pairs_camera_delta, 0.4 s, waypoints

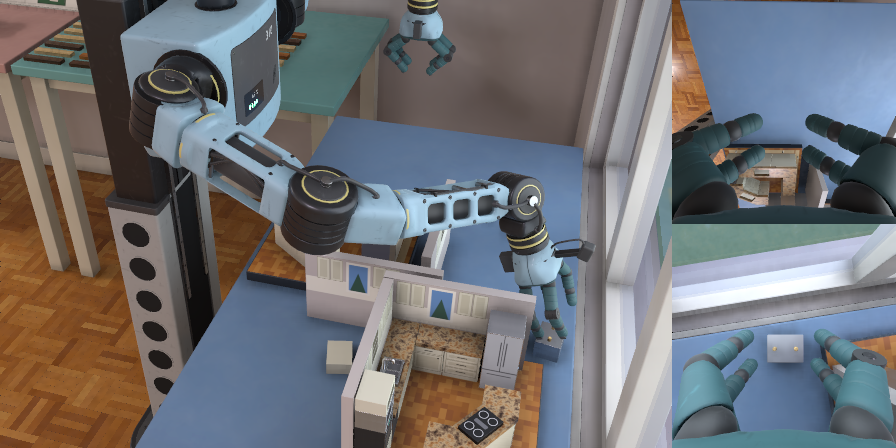R 346 143 1196, 39 84 39, -42 54 -73, 62, tips 19 -39 131, 19 39 131, -19 39 131, -19 -39 131. L 171 -315 1570, 1 81 59, 96 16 -23, 37, tips 19 27 111, 19 -27 111, -19 -27 111, -19 27 111. Base. Camera 894, 0 -81 -59

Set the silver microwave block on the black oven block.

R: position x=-1 y=+43 z=+27 rotation rx=+0.0 ry=+0.4 rz=+0.4 grip=+1 thumb thumb_x=+0 thumb_y=+0 thumb_z=+0 index index_x=+0 index_y=+0 index_z=+0 middle middle_x=+0 middle_y=+0 middle_z=+0 ring ring_x=+0 ring_y=+0 ring_z=+0 | L: position x=+0 y=+0 z=+0 grip=-1 thumb thumb_x=+0 thumb_y=+0 thumb_z=+0 index index_x=+0 index_y=+1 index_z=+0 middle middle_x=+0 middle_y=+0 middle_z=+0 ring ring_x=+0 ring_y=+0 ring_z=+0 | base forward=+0 left=+0 turn_left=+0.0
